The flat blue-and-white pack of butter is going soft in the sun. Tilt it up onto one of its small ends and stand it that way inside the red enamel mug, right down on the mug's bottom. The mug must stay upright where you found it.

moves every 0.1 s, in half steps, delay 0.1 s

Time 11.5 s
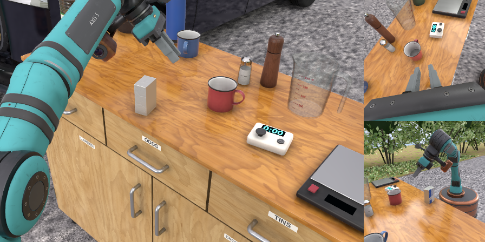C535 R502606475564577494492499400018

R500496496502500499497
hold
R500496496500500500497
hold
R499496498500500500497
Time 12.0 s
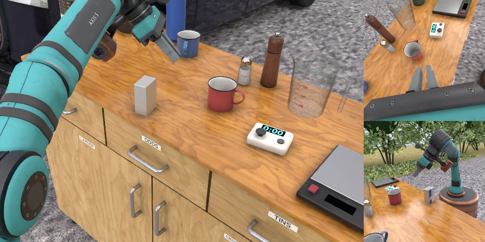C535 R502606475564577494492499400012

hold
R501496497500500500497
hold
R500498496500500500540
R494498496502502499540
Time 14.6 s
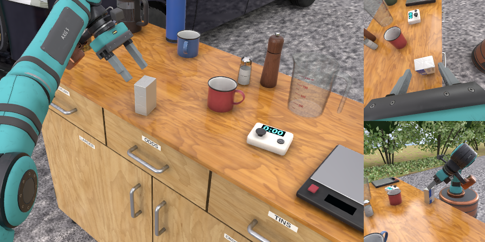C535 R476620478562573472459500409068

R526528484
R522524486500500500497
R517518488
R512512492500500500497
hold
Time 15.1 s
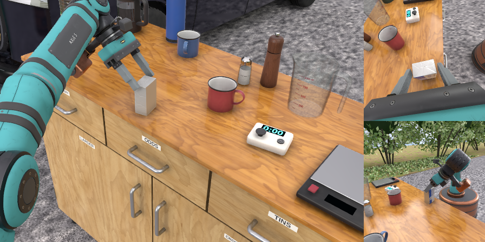C535 R481626476561573471458499409065

R505500496502500499497
hold
R500496496500500500497
hold
R498496496500500500497
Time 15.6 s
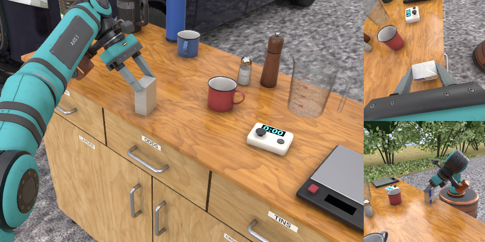C535 R482627476562573471458500409057

hold
R501496497
R499492498499498498500
R500486500497496493500
R509476505494488487500
R524464509492478482500
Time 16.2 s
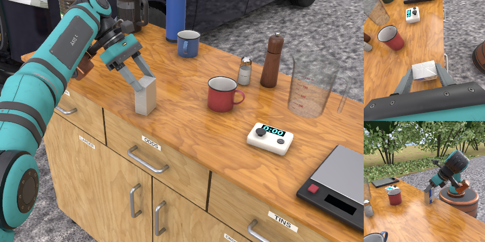C535 R482626476563572471458500409056

R545452513492470477500
R564442515492464477500
R582436516494462476500
R594434515495460478500
R602432513497460479500
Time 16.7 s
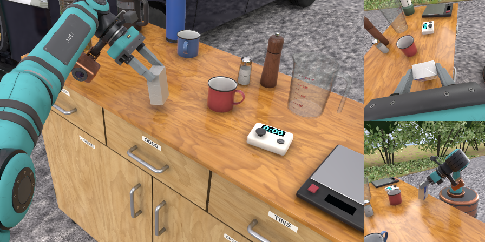C535 R490618479576562481476499403056

R606434512497462479500
R606440512499462478500
R608450511501462478500
R603462509501460478500
R594472504502458479500
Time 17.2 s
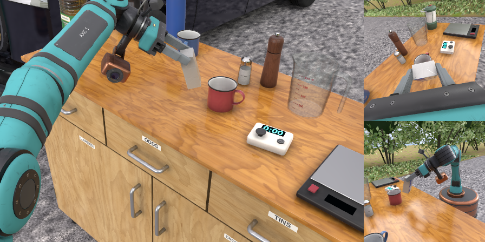C535 R511607482587550501502499400056

R578486502503460483500
R558496498503464488500
R540502497503470492500
R524504496502474495500
R515502495501482497500
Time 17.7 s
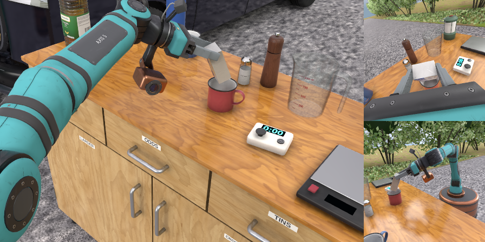C535 R526604483588540525528499404056

R507500497501486497500
R503498497
hold
hold
hold
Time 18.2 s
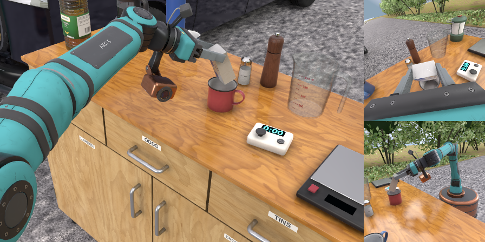C535 R528605483586538533537499407056

hold
R500498496
R500502496503500501500
R500506496502500504500
R500510496502500505500
R500510496501500506500
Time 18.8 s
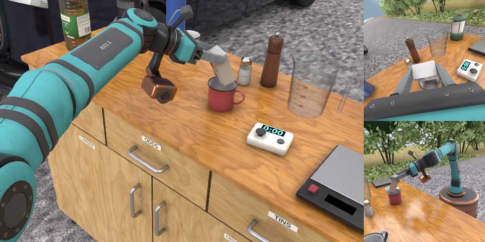C535 R528606483586539534537500407056

R499512494500500509500
R498510495495500513500
R498508496493500518500
R501508497490500522500
R506508499491500524500
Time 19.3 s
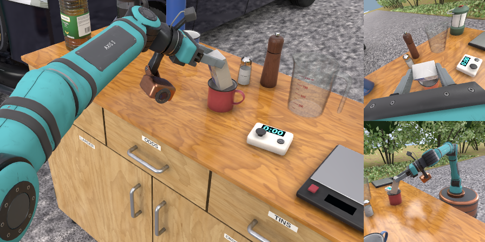C535 R528609483582547533537500407056

R512510501491500524500
R515512504493500523500
R518518505492500521500
R520526506492500521500
R520532506492500521500
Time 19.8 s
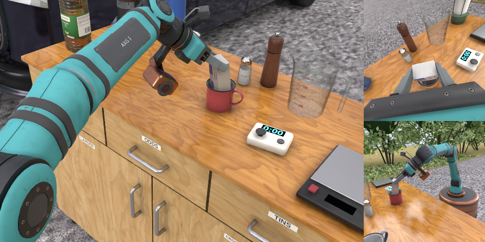C535 R530613484573562529536500407056

R519536503492500521500
R514540502493500518500
R509540500495500513500
R504536500497500508500
R504530498
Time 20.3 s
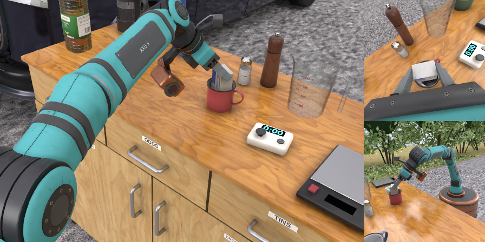C535 R533621485565572525536500407056

R501522497
R500514496
R500508496
hold
hold
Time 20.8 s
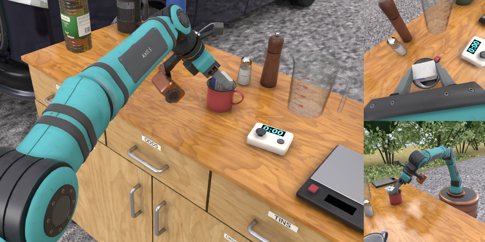C535 R534626485564573525536500407056

hold
R501500497501500502524
hold
hold
R499500498500500500500
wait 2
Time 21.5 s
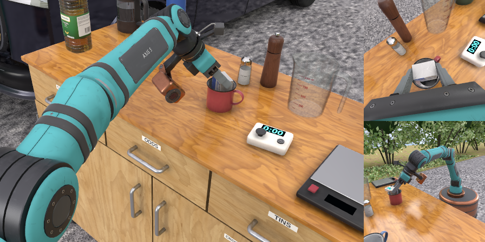C535 R534626485564573525536500407061

hold
hold
R498490496
R498482496
R490464493
